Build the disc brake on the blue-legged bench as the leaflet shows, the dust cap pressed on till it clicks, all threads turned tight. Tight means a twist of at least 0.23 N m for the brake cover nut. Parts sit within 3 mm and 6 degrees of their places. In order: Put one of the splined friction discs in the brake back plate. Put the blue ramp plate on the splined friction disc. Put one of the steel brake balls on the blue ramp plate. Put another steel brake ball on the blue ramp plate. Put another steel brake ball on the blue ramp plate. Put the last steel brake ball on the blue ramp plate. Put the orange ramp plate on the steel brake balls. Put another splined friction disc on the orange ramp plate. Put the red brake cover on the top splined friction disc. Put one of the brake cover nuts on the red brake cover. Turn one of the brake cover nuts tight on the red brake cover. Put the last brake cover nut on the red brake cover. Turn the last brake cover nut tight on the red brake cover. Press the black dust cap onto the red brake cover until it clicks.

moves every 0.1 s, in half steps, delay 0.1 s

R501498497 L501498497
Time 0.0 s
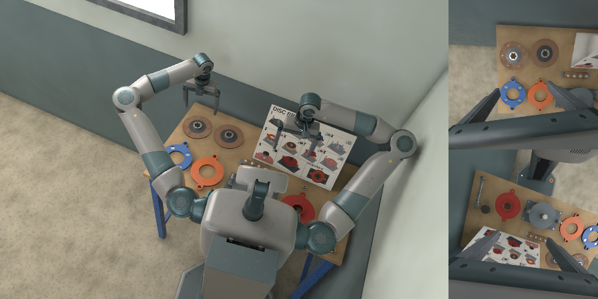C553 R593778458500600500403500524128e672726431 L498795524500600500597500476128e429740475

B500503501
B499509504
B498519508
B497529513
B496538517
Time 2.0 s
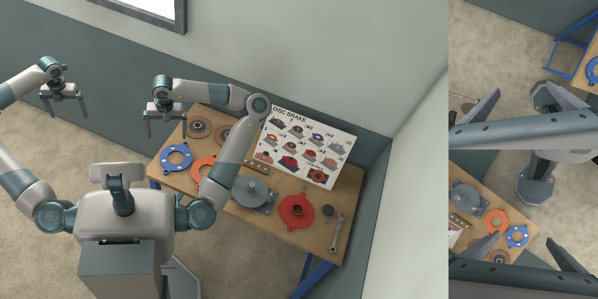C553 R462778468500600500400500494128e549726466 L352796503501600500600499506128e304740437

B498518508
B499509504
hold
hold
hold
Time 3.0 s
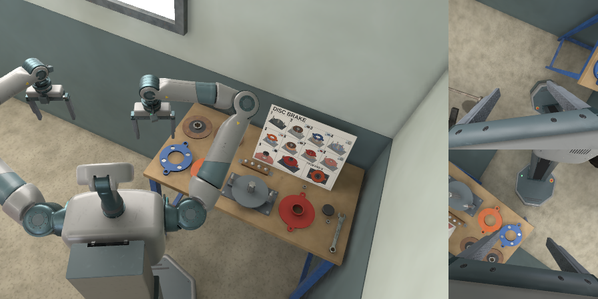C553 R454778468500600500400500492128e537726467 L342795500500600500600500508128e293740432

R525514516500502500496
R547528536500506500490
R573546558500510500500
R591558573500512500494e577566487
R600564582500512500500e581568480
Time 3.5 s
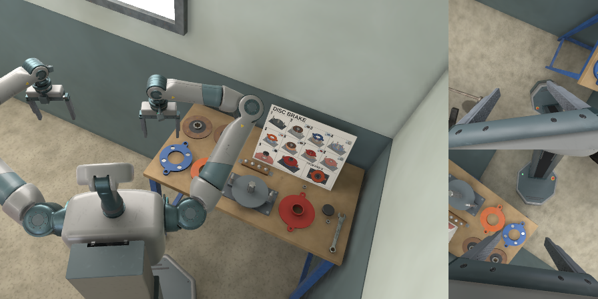C553 R461783474500600500400500495112e542731467 L343795500500600500600500508128e293740432

R604566584502512499493
R606568583502512499500
R607568585502512499494
R605568586502512499500
R605568586502514499494e553556475
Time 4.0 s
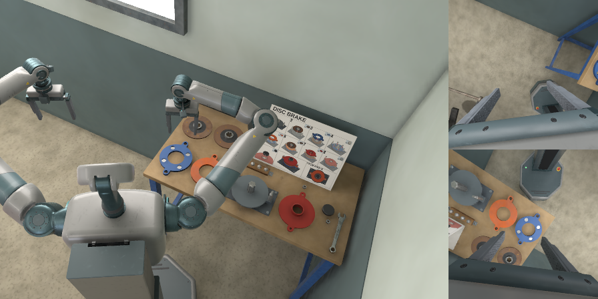C553 R481796491499600499400499503099e558745462 L343795500500600500600500508128e293740432

R605568586502514499500e547548474
R605566586502514499494
R605568586502512499500
R605566586502512499494
R605568586502512499500
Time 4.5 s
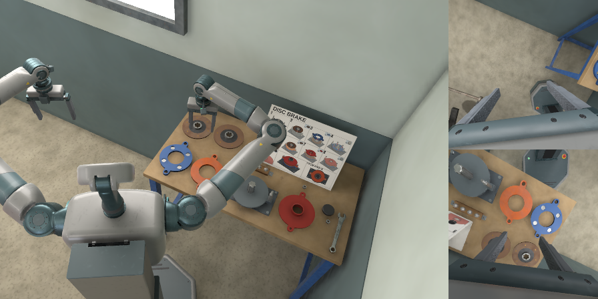C553 R502810508499600499401499512081e568755457 L343795500500600500600500508128e293740432

R603568587502512499494
R603566587502512499500
R602566585502514499494
R603568587503514498500e492526511
R599568584503512498497
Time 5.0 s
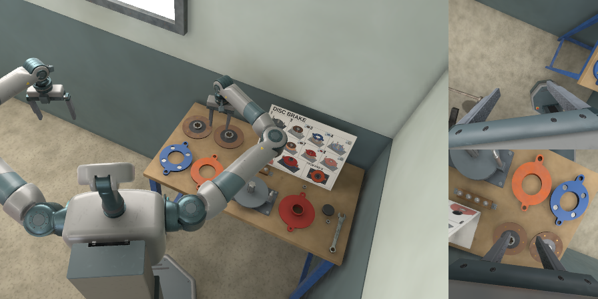C553 R523824526499600499402499521069e571763456 L343795500500600500600500508128e293740432

R585568572503510498500
R565566555503508498500
R537566534
R517560518
R506542506
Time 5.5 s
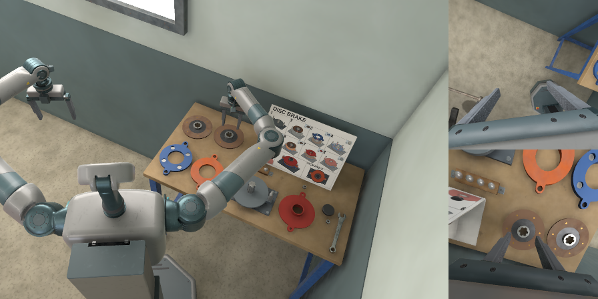C553 R537839538500600500404500527066e569770458 L343795500500600500600500508128e293740432

hold
hold
R499500498500500500500
hold
hold
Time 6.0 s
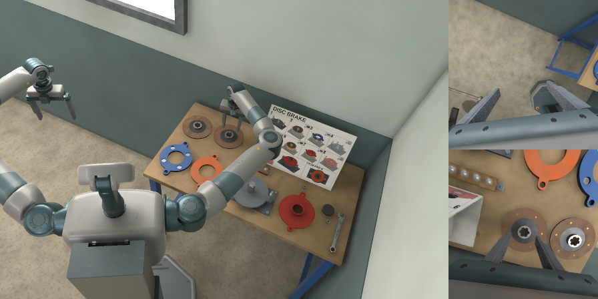C553 R538842539500600500404500527066e568771459 L343795500500600500600500508128e293740432

R496516497
R496536497
R495556498
R495568498
R495566498
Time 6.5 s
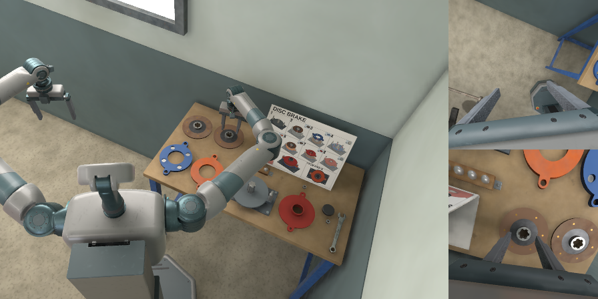C553 R537848539500600500404500527066e568773459 L343795500500600500600500508128e293740432

R496554497
R499536498
R499520498
hold
hold
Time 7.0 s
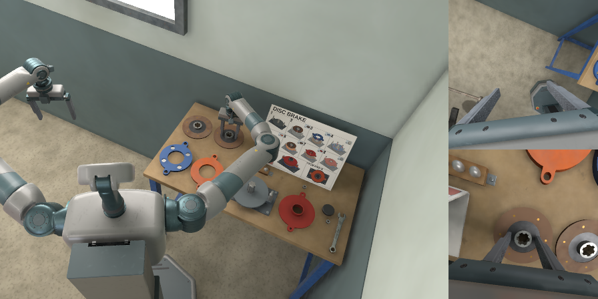C553 R537857539500600500404500527066e567778459 L343795500500600500600500508128e293740432

hold
R499498498500500500464
hold
hold
hold
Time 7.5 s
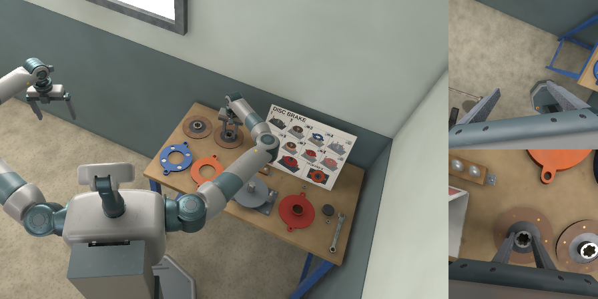C553 R537858539500600500404500527046e567778460 L343795500500600500600500508128e293740432

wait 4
R498496497
hold
hold
hold
R498472497
R498448497
R499408498
R501380493
R507368471500502500500e517446481
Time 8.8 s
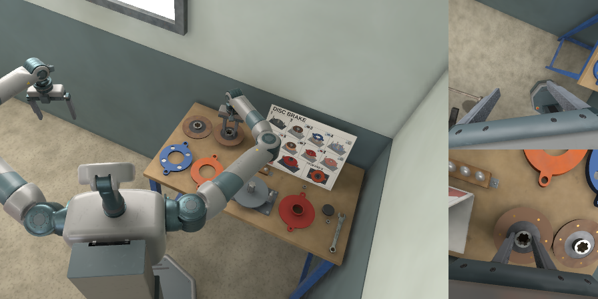C553 R537850539500600500404500527046e568776459 L343795501500600500600500508128e293740432

R514376442500504500500e537448459
R523402410e556458437
R532430384500506500500
R536454368500506500500
R539472360498508501500
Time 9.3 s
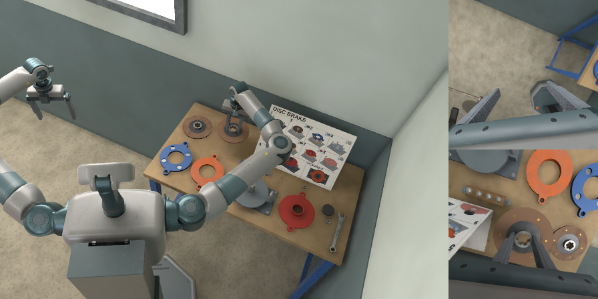C553 R541829522500600501405500530046e580766445 L343795500500600500600500508128e293740432

R540482357498508501500
R539490355498508501500
R539494355498508501500
R539496355498508501500
R539496355498508501500
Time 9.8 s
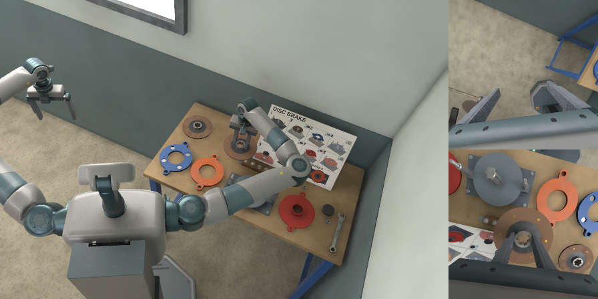C553 R549828494500600501406500535046e594769421 L343795500500600500600500508128e293740432

R538496353498508501500
R538496353500508500500
R539496355
R538500358497506499500
R535502366497508499500e512528370 Le501500502
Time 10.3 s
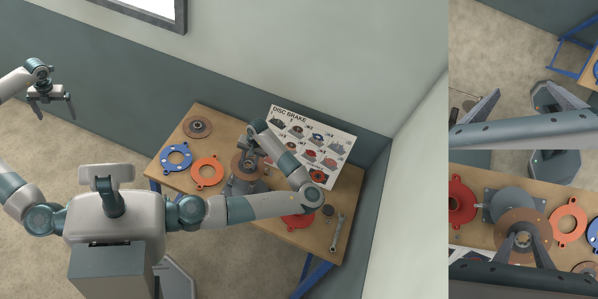C553 R556828469500600501408499539046e600773399 L343795500500600500600500508128e293740432

R527512396
R516520430
R506520462
R502514483
R501506493
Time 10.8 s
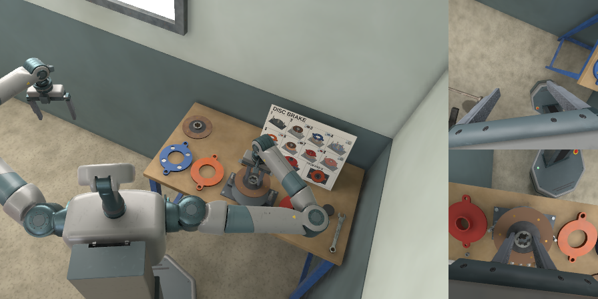C553 R561832452500600500409500542046e601777379 L343795500500600500600500508128e293740432

R498500497
R498498497
hold
hold
hold
hold
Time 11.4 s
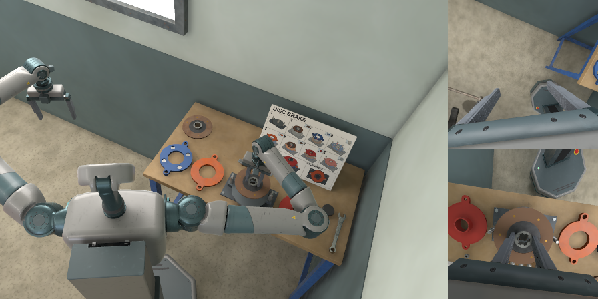C553 R561833452500600500409500542046e601777378 L343795500500600500600500508128e293740432

R496498497
R497502499
R497508499
R499508498
R498508497
R498508497
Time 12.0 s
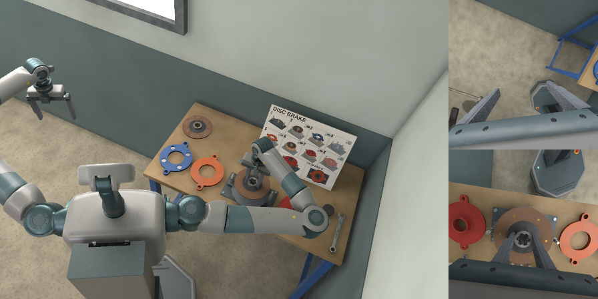C553 R561835452500600500409500542046e601777378 L343795500500600500600500508128e293740432

R498508497
R499508498
R498506497
hold
hold
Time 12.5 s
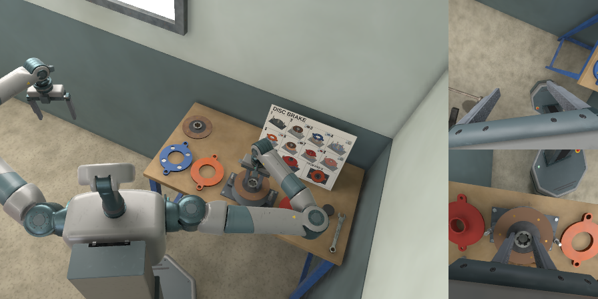C553 R561837452500600500409500542046e601777378 L343795500500600500600500508128e293740432

hold
R498510497
R498524497
R498536497
R496542497
R498544497
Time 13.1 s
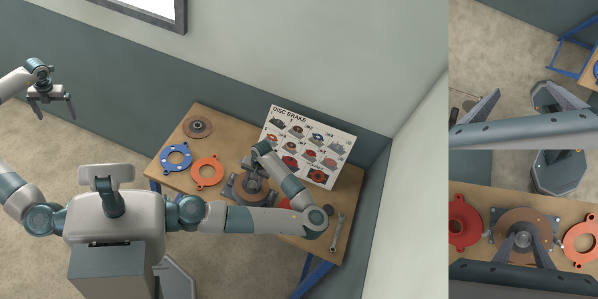C553 R561841452500600500409500542046e601777378 L343795500500600500600500508128e293740432

R498542497
R498534497
R498528497500500500512
R498516497
hold
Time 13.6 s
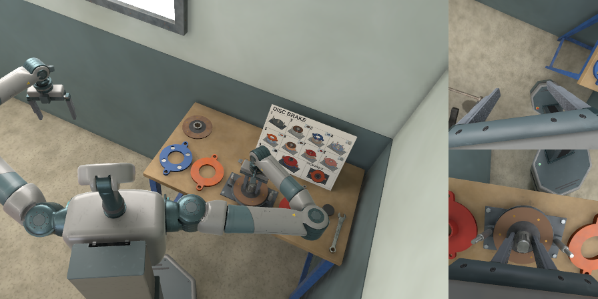C553 R561849452500600500409500542058e601777378 L343795500500600500600500508128e293740432

hold
hold
hold
R499480498
R497456499e500504504
R494420501e500504509
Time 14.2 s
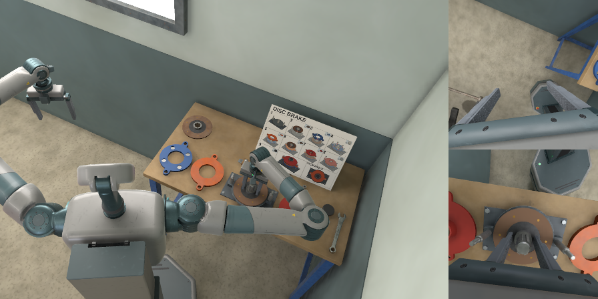C553 R561850452500600500409500542058e601777377 L343795500500600500600500508128e293740432

R486396503500502500500e501500522
R456396515500510500500
R423414527500518500500
R393440539500524500500
R376460544500526500500
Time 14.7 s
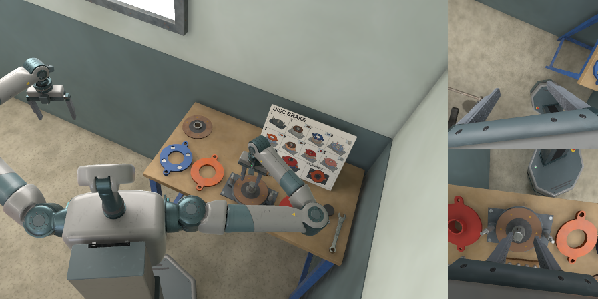C553 R555833454500600500411500546058e601776384 L343795500500600500600500508128e293740432

R368476546498528501500
R366486547500530500500e464466655
R364492548500530500500e455464658
R364496548500530500500e445466656
R364498548501530502500e435466650
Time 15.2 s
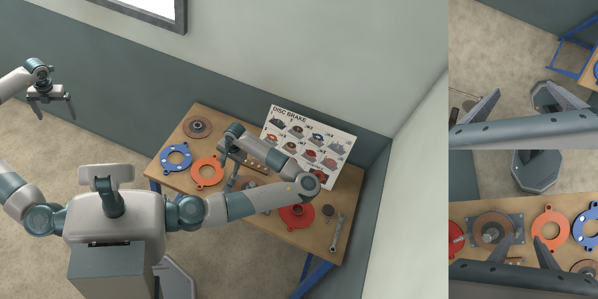C553 R528828465501600500423501564058e594768419 L343795500500600500600500508128e293740432

R364498548501530502497
R364498548501530502500
R364498548501530502500
R366502547501530502500
R367506549501532502500e393482621
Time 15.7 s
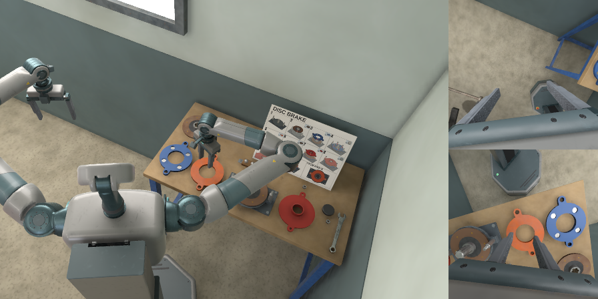C553 R501828476501600500438501578055e578763448 L343795500500600500600500508128e293740432

R369514548501530502500e388486612
R376524544501528502500
R410546532501520502500
R448564517
R480572504
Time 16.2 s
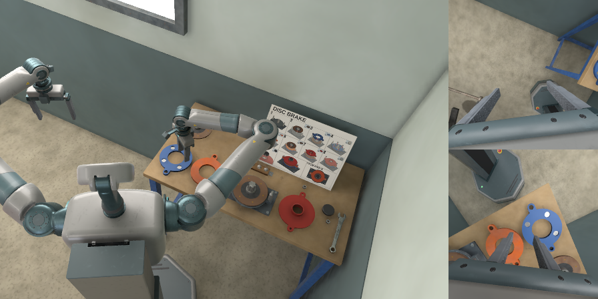C553 R478833485501600499453501588055e559763466 L343795500500600500600500508128e293740432

R496566500
R501544497
hold
hold
hold
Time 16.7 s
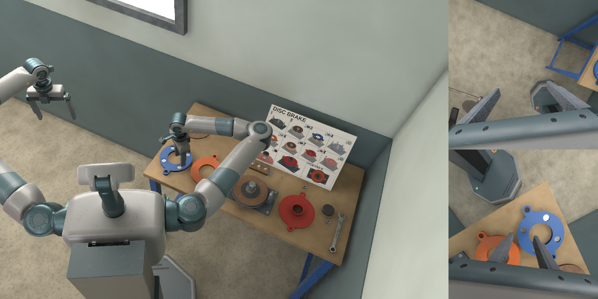C553 R476843485500600500454500589055e559769467 L343795500500600500600500508128e293740432

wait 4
R502500499
hold
hold
R502516499
R502536499
R502558499
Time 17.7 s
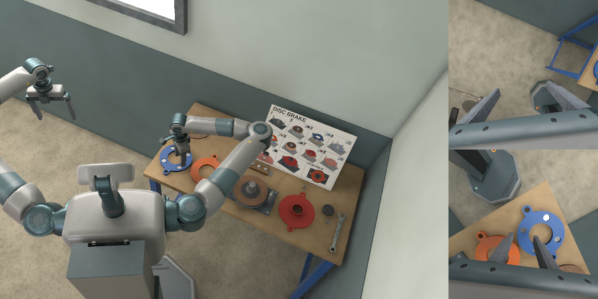C553 R476844485500600500454500589055e559769467 L343795500500600500600500508128e293740432

R502572499e494536506
R502570499
R500558500
R502538499
hold
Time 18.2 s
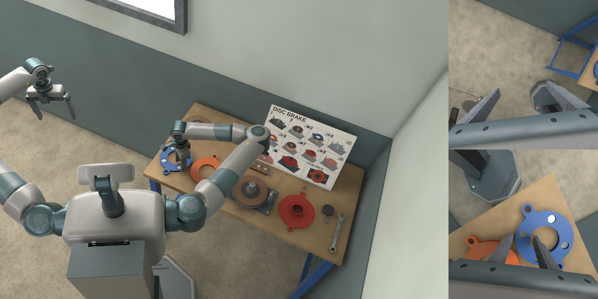C553 R477856486500600500454500589055e558775467 L343795500500600500600500508128e293740432

R501508497
hold
hold
R502500499502500499470
hold
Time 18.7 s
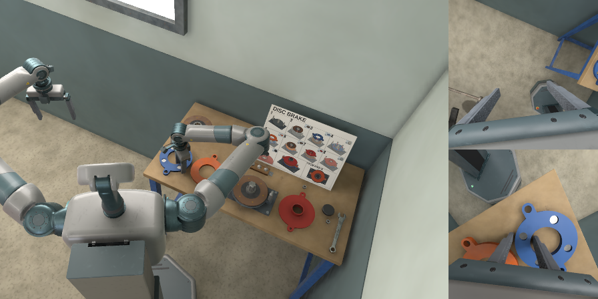C553 R476859485500600500454500589052e558777467 L343795500500600500600500508128e293740432

R500498500
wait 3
R500476500
R500450500
R500412500
R500378500505502504500
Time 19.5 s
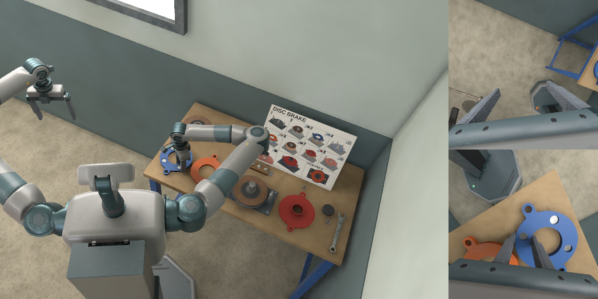C553 R477858485501600498454502589042e558776468 L343796501500600500600500508128e293740432

R517358489506512503500e529428475
R538366477506524503500e544434460
R557394466505536502500e560448446
R569426459505544502500e568468437
R576452456505548502500e575484429
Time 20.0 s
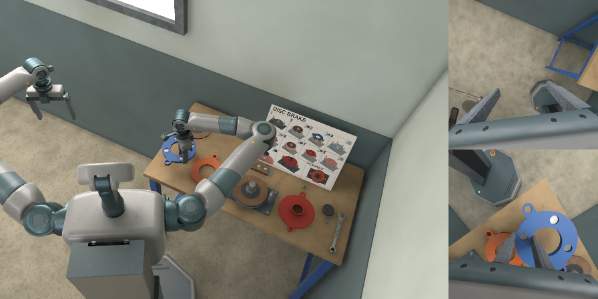C553 R481835483501600498464502593042e563764463 L343795500500600500600500508128e293740432

R579466456505550502500e576494423
R580474454505550502500e572496419
R580478455504550500500e571500417
R580482454504550500500e567504415
R578486455504550500500e567506410
